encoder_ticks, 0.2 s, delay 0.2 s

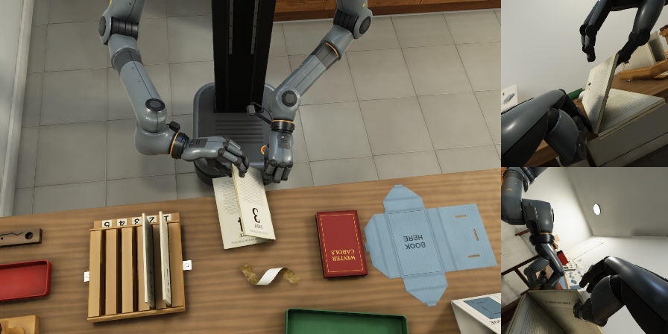R joints 13 29 -15 102 101 -54 -88, 560 -42 980, 43 63 -65, -10 75 66, 30, tips 17 25 123, 26 72 124, 6 72 124, -15 72 121. L joints 0 22 -45 97 -49 -39 92, 546 49 872, 50 -23 -83, -86 -12 -49, 0, tips 24 -43 81, 23 -47 124, 6 -44 75, -13 -40 67. Torso joints 734. Base. Camera 1006 -71 1975, -41 6 -91, 3 100 5
2195,2373,1878,3213,3201,1431,1049,30,17,25,123,26,72,124,6,72,124,-15,72,121,2050,2299,1539,3153,1485,1609,3089,0,24,-43,81,23,-47,124,6,-44,75,-13,-40,67,734,0,0,2048

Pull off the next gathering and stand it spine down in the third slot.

2231,2395,1800,3245,3085,1460,1108,18,18,33,122,26,66,124,6,68,124,-15,66,121,2023,2315,1534,3198,1485,1590,3067,0,23,-44,80,24,-48,124,6,-44,75,-13,-40,67,734,0,0,2048
